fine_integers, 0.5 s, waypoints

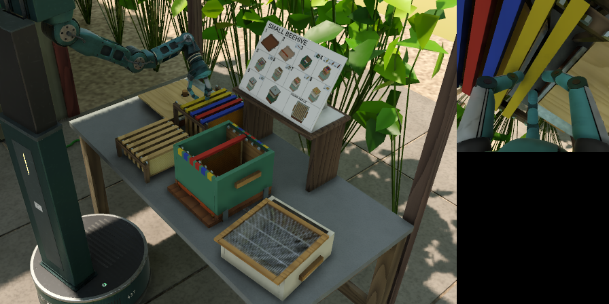R 579 -214 163, -5 -21 -98, 22 95 -22, 36, tips 0 -26 152, 23 13 152, -23 13 153. Base. Camera -912 -1509 1360, 63 49 -61, 62 -79 1
57882,-21438,16311,-3489,-30778,3372,3635,0,-2616,15231,2298,1327,15228,-2314,1336,15274,0,0,0

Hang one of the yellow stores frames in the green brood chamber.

57842,-21469,16097,-3482,-30778,3358,3041,0,-2697,15262,1899,1127,15228,-1814,1036,15274,-1,0,0
